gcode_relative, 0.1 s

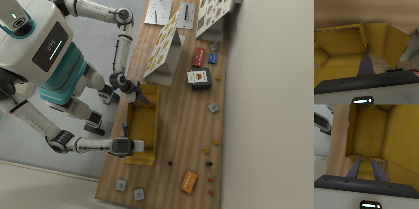R 574 -251 876, 6 14 -99, 96 25 9, 44. L 540 0 861, 48 3 -88, -25 96 -11, 0. Base. Camera 738 -308 1815, -14 31 -94, 95 31 -4

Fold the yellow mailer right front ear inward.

T1 G91 G1 X5.1 Y0.5 Z-4.3 A0.0 B1.7 C-0.1 S44.6
T2 G91 G1 X0.0 Y0.0 Z0.0 A0.0 B0.0 C0.0 S0.2
